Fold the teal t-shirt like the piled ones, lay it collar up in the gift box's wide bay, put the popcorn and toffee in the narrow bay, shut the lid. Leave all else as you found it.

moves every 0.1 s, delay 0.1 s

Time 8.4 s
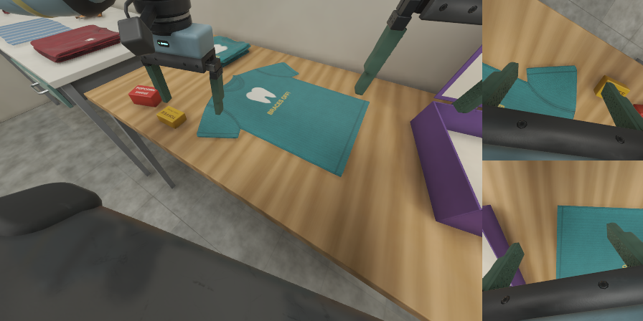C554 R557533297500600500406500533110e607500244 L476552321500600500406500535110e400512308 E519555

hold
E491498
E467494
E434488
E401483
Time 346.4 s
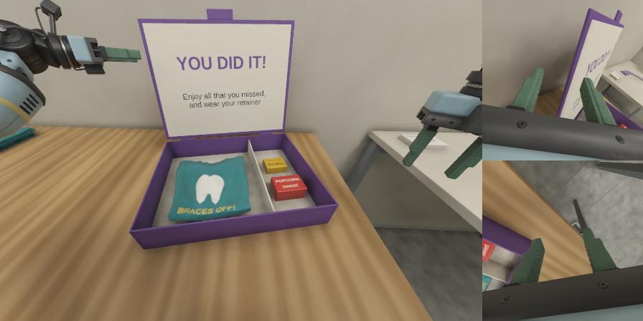C538 R589551306495600493583500444051e630520247 L432512385579510560561482423046e389544284 E503538

L517501507
L516500506500500500497
L514500504
L511500504500500500497
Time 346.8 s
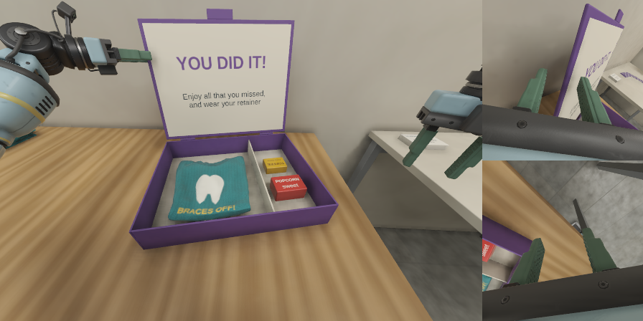C538 R589551306495600493583500444051e630520247 L439512387580510560561481423041e392544286 E503538

L509501503
L506500502
hold
hold
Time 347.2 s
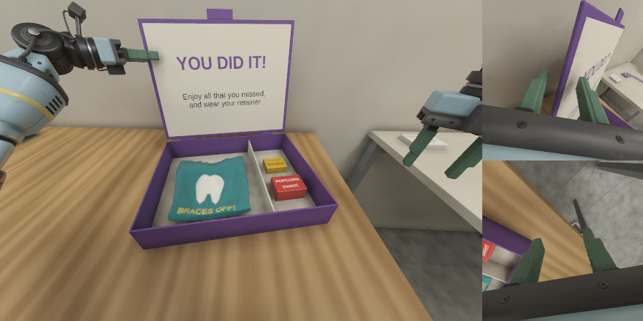C538 R589551306495600493583500444051e630520247 L442512388580510560560481423038e394544287 E503538

L500500500
hold
L500500500500500500497
L501500498501501501496
L501500496502501501500
L500499495502501500500
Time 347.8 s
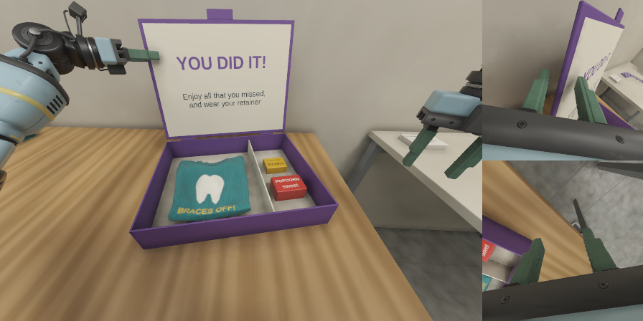C538 R589551306495600493583500444051e630520247 L442512388580510559560482422034e394544287 E503538

L500499494502501500500
L501499494503502501500
L501499494503502501500
L501499494503501500497
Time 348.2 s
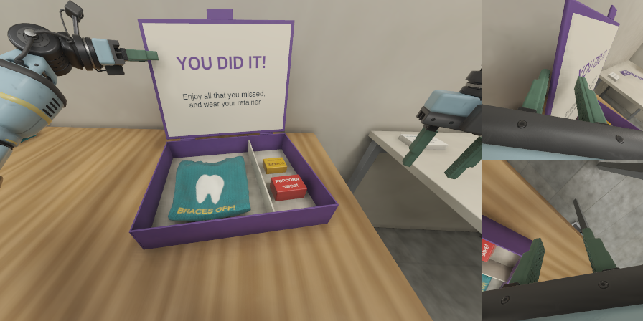C538 R589551306495600493583500444051e630520247 L443512385581508558559486420034e392546286 E503538

L501499494503501500500
L501499494503502500500
L501499494502502500500
L501499494502502500500
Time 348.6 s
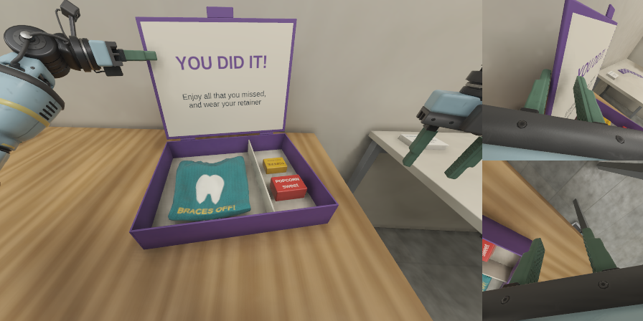C538 R589551306495600493583500444051e630520247 L443511382582506557557489418031e390548285 E503538

L501499494503502500500
L501499494503501500500
L501499494503501500500
L501499494503502501497
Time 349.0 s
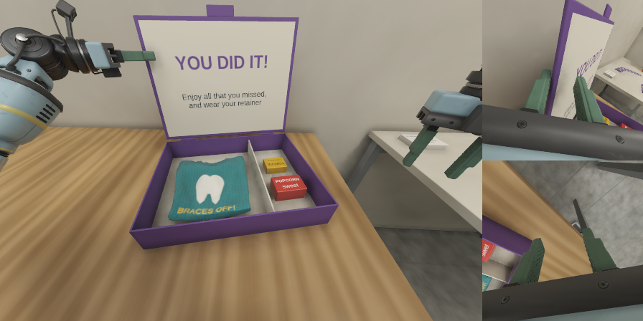C538 R589551306495600493583500444051e630520247 L443511380583504555555492417031e389550284 E503538

L501499494503502501496
L502500494502502500500
L501500494502502500500
L501500494503501500500
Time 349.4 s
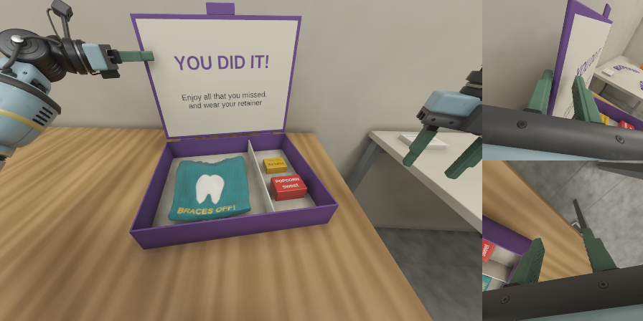C538 R589551306495600493583500444051e630520247 L444511377585502553553496415027e388551283 E503538

L501499494503501500500
L501500494503502501500
L501500494503502501500
L501500494502502500500
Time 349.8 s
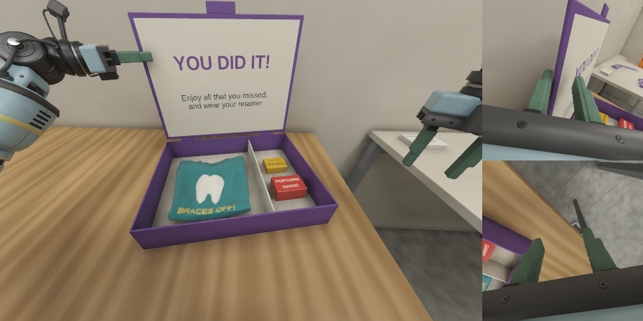C538 R589551306495600493583500444051e630520247 L444511375586500551551500414027e386553282 E503538

L500500494502502500500
L500500495502501501500
hold
hold
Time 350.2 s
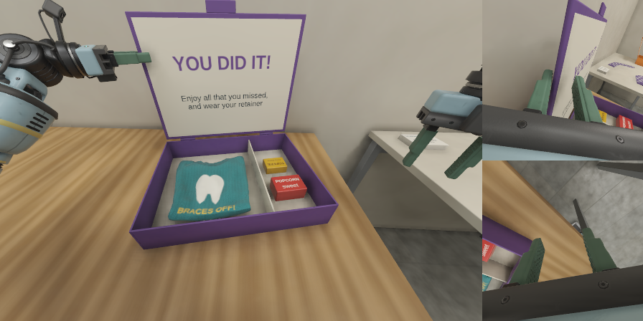C538 R589551306495600493583500444051e630520247 L444510372587499549549503413027e386554281 E503538

hold
L501500498501501500500
L501500496502502500497
L501500493504503500500
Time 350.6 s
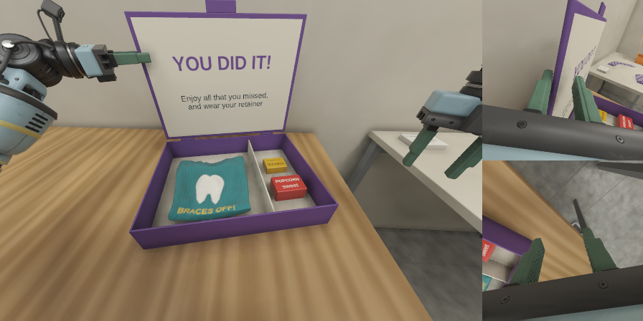C538 R589551306495600493583500444051e630520247 L444511371588499548548505412027e386555281 E503538

L502500489505504500500
L503501485507505501500e494506494
L503502482508506502497
L503503480509507503500
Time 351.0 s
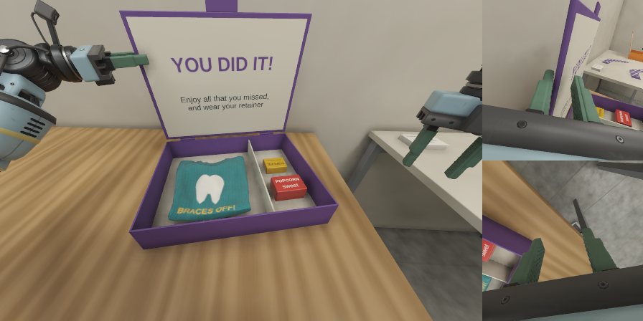C538 R589551306495600493583500444051e630520247 L445511365591495541542514410021e384557279 E503538

L503504479509507503497
L503504479509507503500
L503505479509507503500
L503506480509506503500
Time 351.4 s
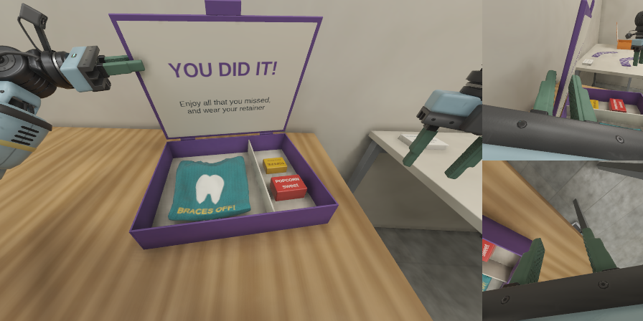C538 R589551306495600493583500444051e630520247 L446513356595494531532528409018e382561277 E503538

L502507480509506503500
L502507481509506504500
L503508481509506504497
L503509481508506504500
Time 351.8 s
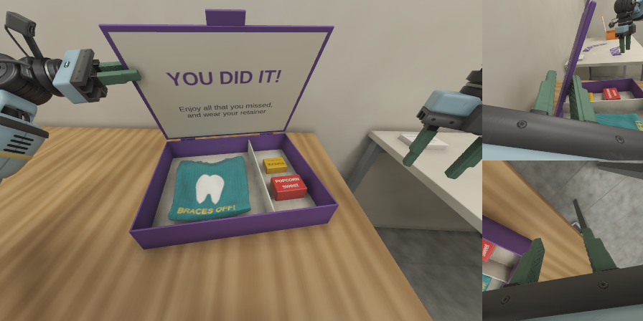C538 R589551306495600493583500444051e630520247 L447516347597495522522542412016e380565274 E503538

L502510482508506505500
L502510482509506505500
L502511482509506504500
L503512482509505505500
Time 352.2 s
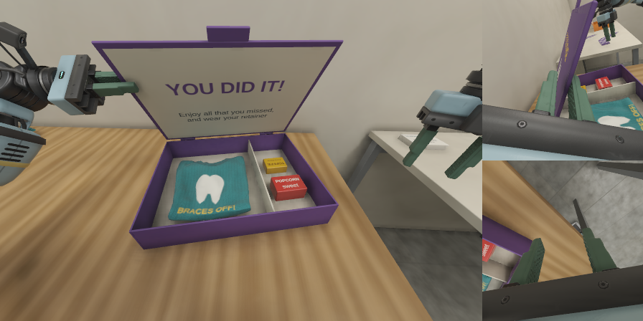C538 R589551306495600493583500444051e630520247 L448521339599499513511555417015e379568272 E503538

L502512484509505505500
L502512484508505505500
L502513485507504505503
L502511488507504504500
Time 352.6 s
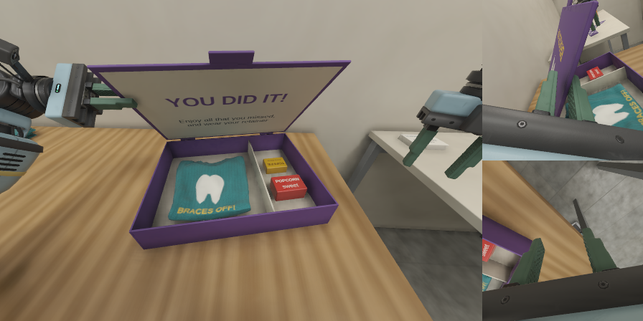C538 R589551306495600493583500444051e630520247 L449526332600505507502566425019e377570269 E503538

L501508491506503503500
L501506494503502502500
L501504497502501501500
L500502499
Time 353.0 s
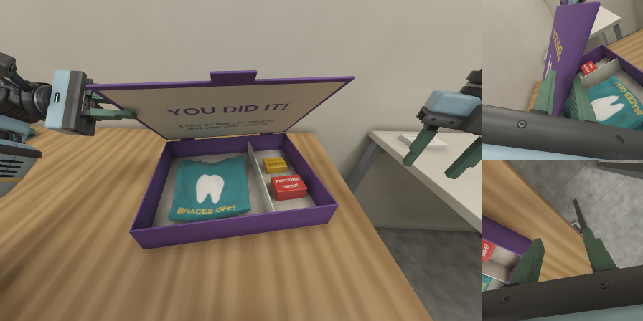C538 R589551306495600493583500444051e630520247 L449529329600508504497570429019e376571268 E503538

hold
hold
hold
L500499500e492490496
Le486482492
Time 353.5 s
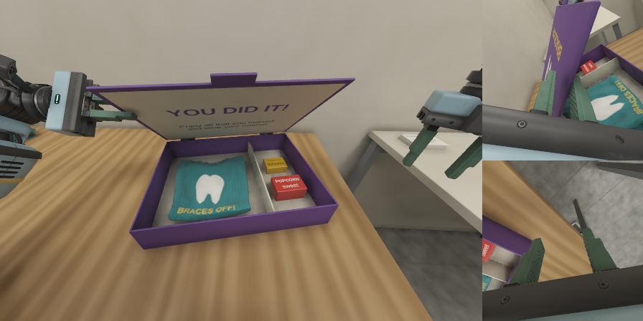C538 R589551306495600493583500444051e630520247 L449529329600508504497570429019e375570267 E503538

Le485479491
Le487480492
Le489481492
Le491481494
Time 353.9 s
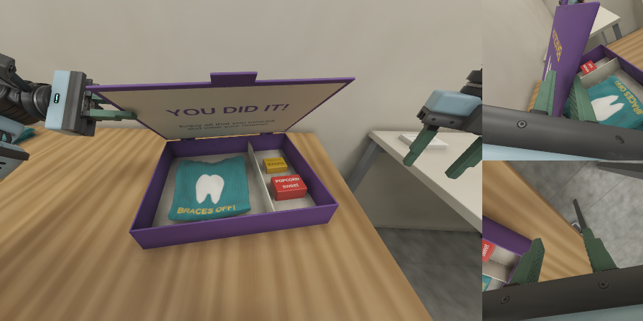C538 R589551306495600493583500444051e630520247 L449529329600508504497570429019e370563264 E503538

Le491481493
Le492482493
Le494483495
Le495485495
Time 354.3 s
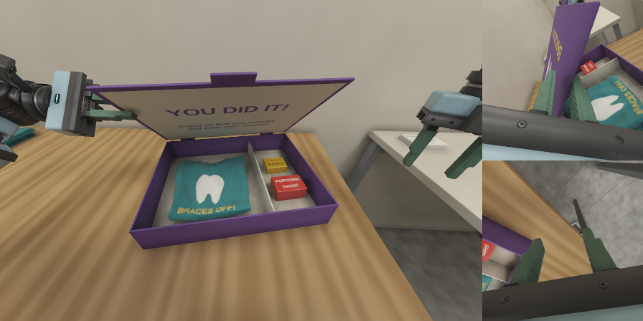C538 R589551306495600493583500444051e630520247 L449529329600508504497570429019e366554260 E503538

Le495485494
Le496483496
Le497483497
Le497486495
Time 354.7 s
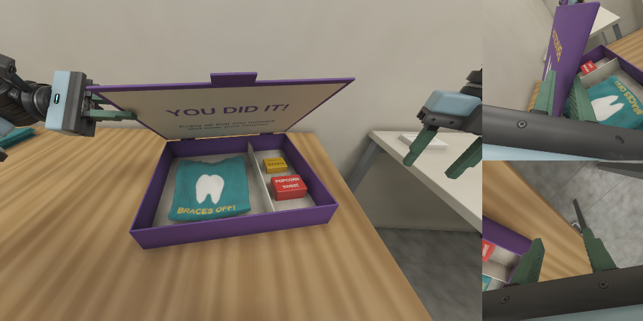C538 R589551305495600493583500444051e630520247 L449529329600508504497570429019e364546258 E503538

Le498487497
Le498486496
Le499486498
Le499486498
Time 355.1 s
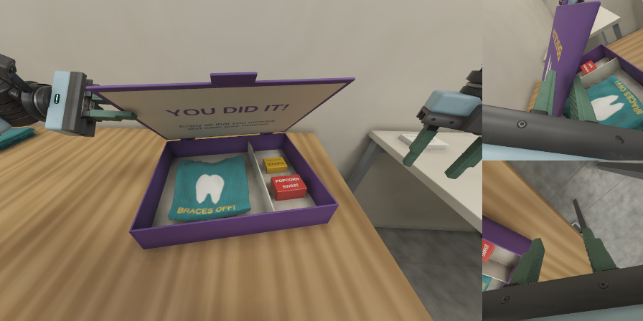C538 R589551306495600493583500444051e630520247 L449529329600509504497570429019e363541257 E503538

L500500500e499488498
Le499490498
hold
hold
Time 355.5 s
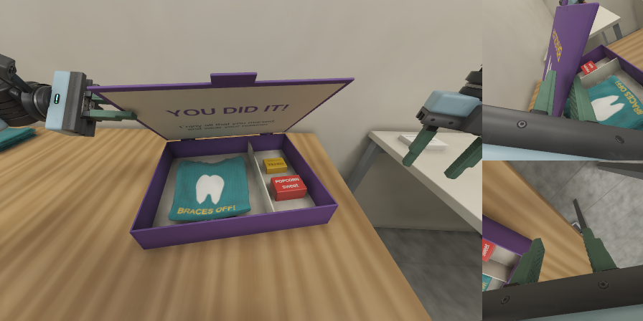C538 R589552306495600493583500444051e630520247 L449529329600509505497570429019e363537256 E503538

hold
hold
R499500499 L500500499
R498500498501499500497
R496500497502498500500 L500502498501501500500
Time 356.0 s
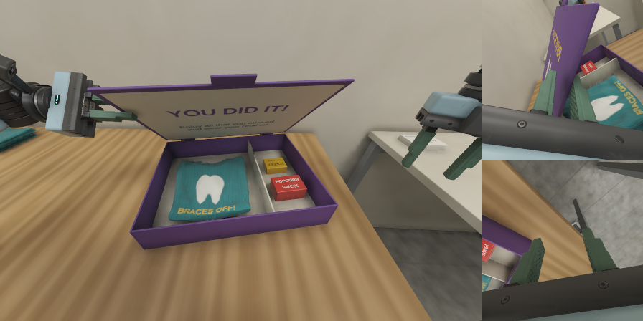C538 R589552305495600494583501444048e630520247 L449530329599509504497570429019e363537256 E503538

R493500496503497500497 L500503497502501500500
R490500494504495499500 L500504496502501501500
R488500492505494499497 L500505496503501501500
R486500491506494500500 L501506495504501502500
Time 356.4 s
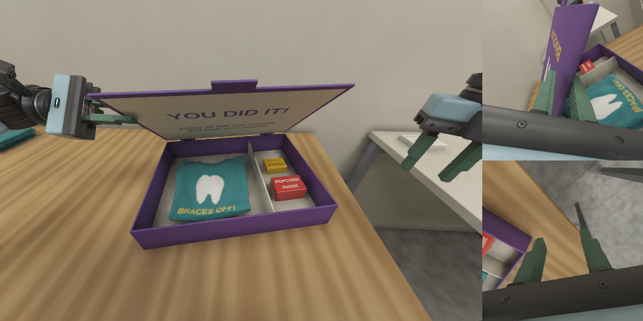C538 R585552303497600499587503450042e631520245 L449531327599510503495573432019e362538256 E503538

R483501490506493500497 L501506494504501502500
R480502490507492499500 L501507493504501502500
R479502491507492499497 L500508493504501502500
R478501491507492499500 L500508494504501502500
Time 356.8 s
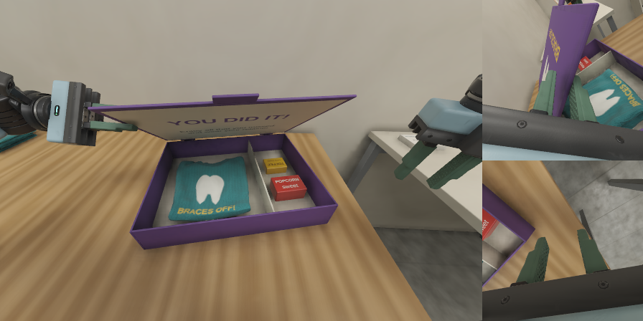C538 R577553299497600510592506461036e632520244 L449535325599512502492577436019e361539254 E503538

R478502491507492500497e499505504 L501508494504501502500
R477502492507492500500 L501508494504501502500
R477502493507492499497 L501508495505501502500
R475502493507491499500 L501508495505501502500
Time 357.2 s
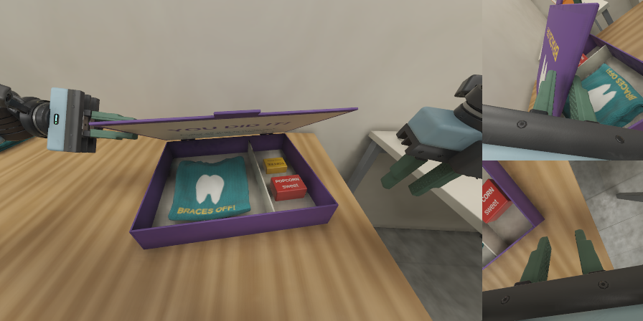C538 R568553296497598519595508471030e631521245 L450537322599515502489580441019e361539252 E503538

R474503494507492500497e493503512 L500508494504501502500
R474503495507492500500 L500508495504501502500e497499495
R474503496507492499497 L501509495504501502500
R472504496507492499500 L501508495504501502500
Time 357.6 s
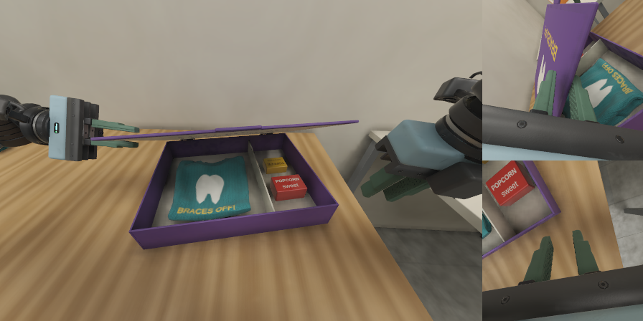C538 R555554293495595530599509486024e627520251 L450541319598518502486584448019e359539250 E503538

R470506496507492500497 L500509495504501502500
R469507496507492500500 L500509495505500502500
R468508496507492499497 L501509495505500502500
R468508496507492499500 L500509496504501502500
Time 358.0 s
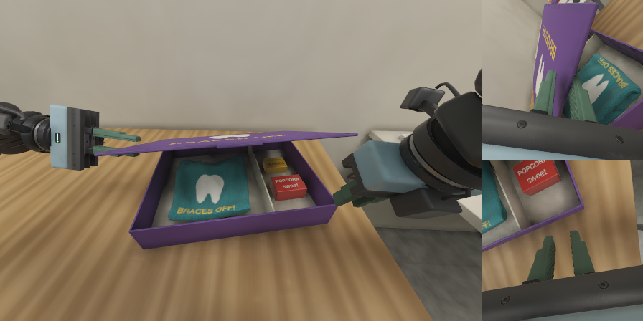C538 R543556292493592539600509498018e623518256 L450545318598520502483587453019e359540248 E503538

R468508497507492500497e478493518 L500509496504501502500
R468508497507492500500e476493518 L501509496504500502500
R468507497507492499497e475492518 L501509496504500501500
R469507497507492499500 L500509496504501501500
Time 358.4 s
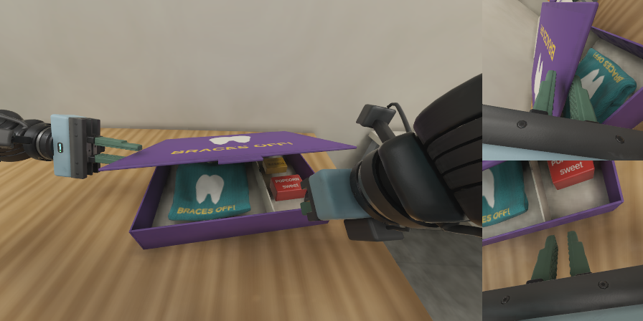C538 R529560291489587547599507511012e613515265 L450549316597523503481589459019e358541247 E503538

R469506498508492500497 L500509497504501502500
R470506499507492500500 L500509497505500502500
R471506500507492499497 L500509497505500502500
R473505500506493499500 L500508497503500501500
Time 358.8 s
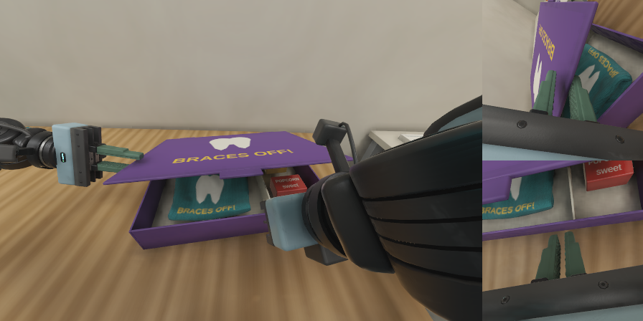C538 R514563291483581556597503525000e598513274 L450553314597525504478591466019e357542245 E503538

R477504500505494500500 L500507498503500501500
R482503500504495500500e484497506 L501505498
R487502500504496500500 L501504499502500501500
R491501501503497500500 L500503499
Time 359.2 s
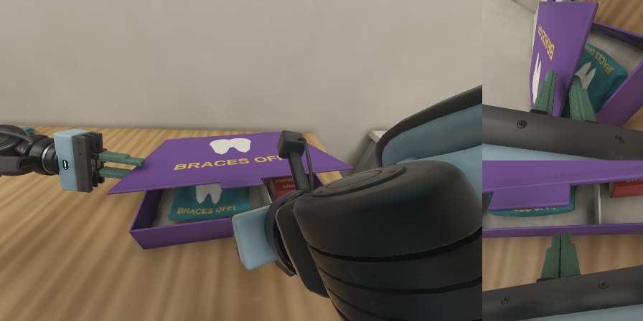C538 R505564291479577560595500532000e590513278 L450556313596526505477592469019e357543244 E503538

R495502501
R498501500
L500500500
hold
hold
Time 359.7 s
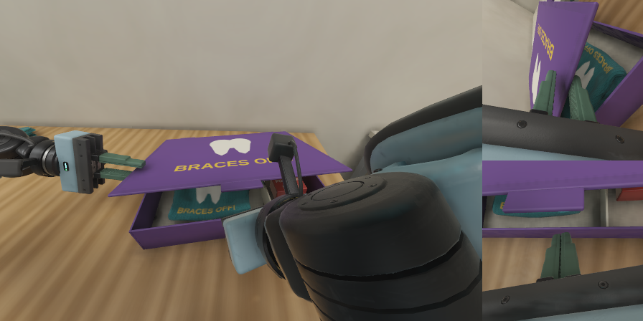C538 R504564291479577560594500533000e589513278 L450556313596526505477592470019e357543244 E503538

R499500502 L500501500501501500500
R499500504 L500501500502501501500
R499500504 L500503499
R499500505 L500504499502500501500
R499500505 L500505499502500501500
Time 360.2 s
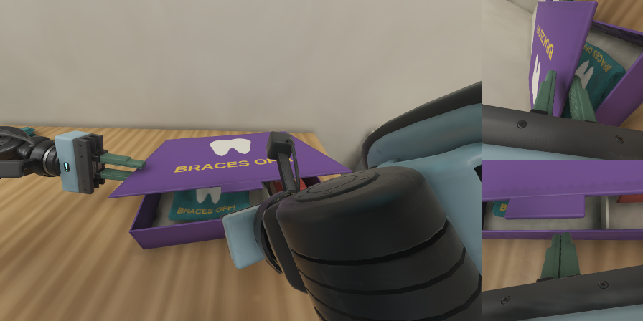C538 R504564293479577560594500533000e589513279 L450557313596527505475593472019e357543244 E503538

R500499504 L500505499502500501503
R500499502 L500505498502500501500
L500505498503500501500
L500505499503500501500
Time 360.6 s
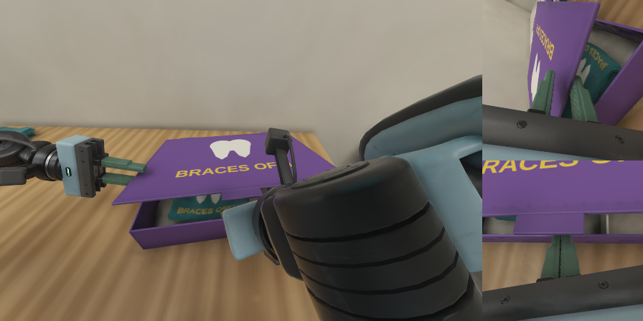C538 R504564294479577560594500533000e589514279 L450559312596528506474593475022e356544243 E503538

L501505499502500501500
L501505499502500500500
L500505499503500500503
L500506499
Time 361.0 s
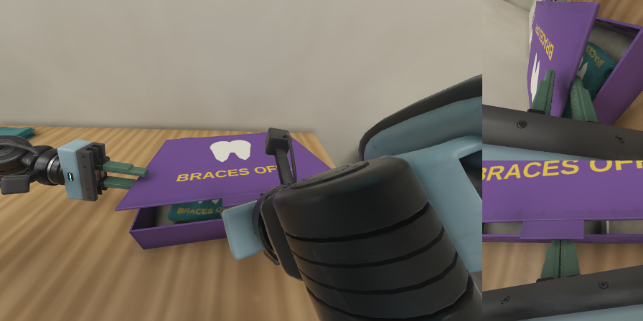C538 R503564294479577560594500533000e589514279 L451562312596529507473594479023e356544242 E503538

L500506499502500501500
L500505500502500500500
L500504500502500500503
L500503499502500500500
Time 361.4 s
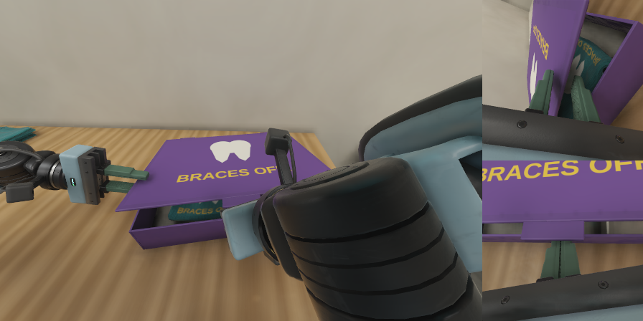C538 R503564294479577560594500533000e589514279 L450564312596529508473595482028e356545242 E503538

L500502499
L500501500
hold
hold
R500500500501500500500 L498500500500500501504
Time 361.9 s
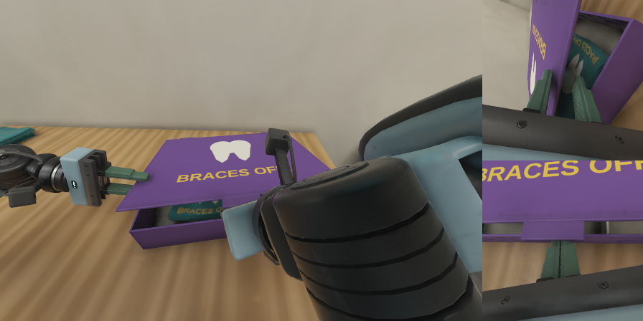C538 R503564294479577560594500533000e589514279 L451565312596528508473595484028e356545241 E503538

L496499500
L493498499500500500500
R500500500 L490497498
L486496498
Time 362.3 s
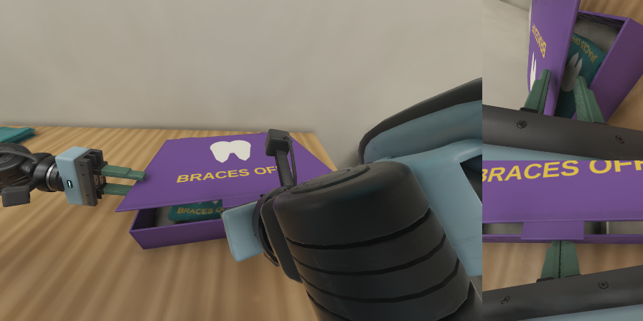C538 R503564294479576561594500533000e589514279 L448564311595529508473595484032e355545239 E503538

L483495498
L481494498
L481494498
R500501500 L487496499
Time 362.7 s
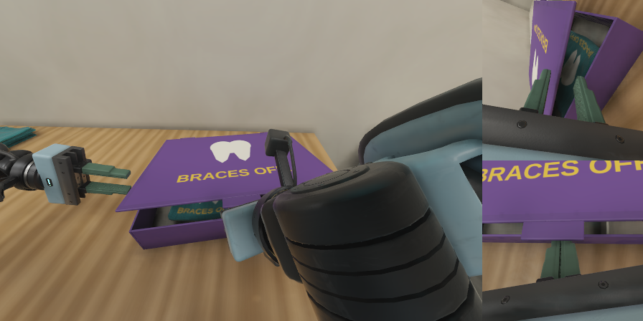C538 R504564294479576561594500533000e589514279 L440562310595529508473595483032e354545235 E503538

L494498500500500501503
R500502500 L496498500
R500504500 L494497499500500501504
R500506500 L492496498499500502500
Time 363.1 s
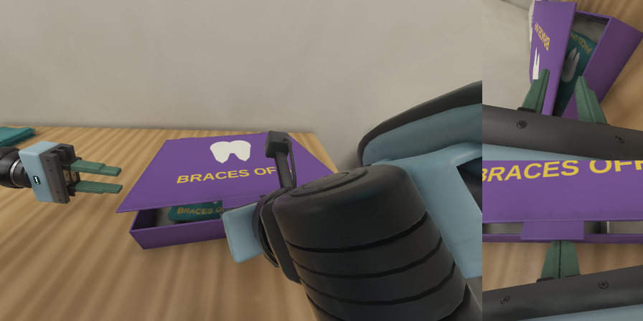C538 R504565294479576561594500533000e589514279 L437560310595530508472594484039e354544234 E503538

R500506501 L490495498499500503505
R500507501 L489494499500500504500
R500509501 L488493499500500504504
R500509501 L487493498499500504500
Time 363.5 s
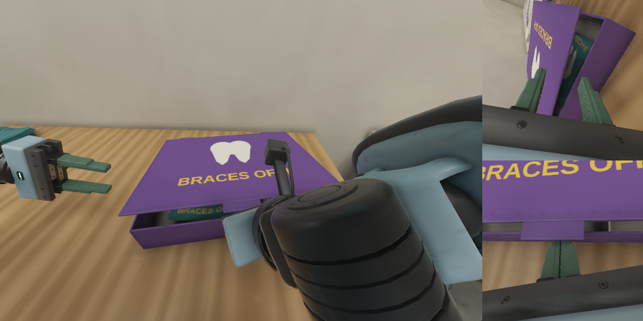C538 R504569294479576561594500533000e589516280 L432558310593535508467593483048e353544232 E503538

R500509500 L487494498499500504505
R500509500e499501501 L488493498499500503500
R500509500e499501501 L488494498499500504505
R500507501 L488495497499500504500
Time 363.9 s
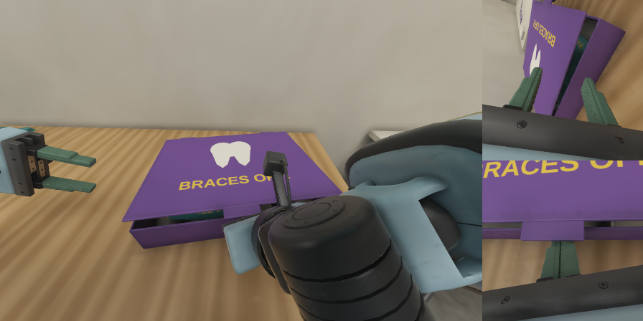C538 R504572293478576561594500533000e588517281 L427555309591541508461590482058e353543231 E503538

R500508501 L488495497500500504504
R500508501 L489494498500500504500
R500507501 L489495498499501504505
R500505501 L489496498499501504500
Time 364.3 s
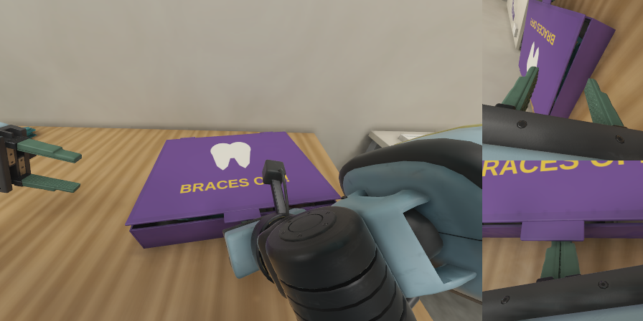C538 R504576293479576561594500533000e587520282 L421553308588546507456588481067e353543230 E503538

R500505501 L489495498499500505504
R500505501 L489495497499500505500
R500505501 L490496497499500505504
R500505501 L489496497499500505500
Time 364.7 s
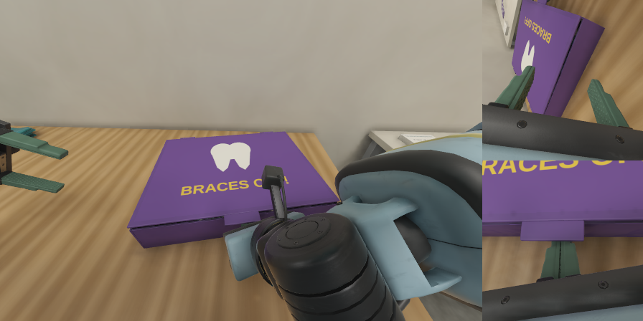C538 R504578293479576561594500533000e587521282 L417551306585553507449584480075e353542230 E503538

R500505501 L489496497499500505505
R500504501 L490497497499500505500
R500504501 L491496497500500505504
R500505500 L491496497500500505500
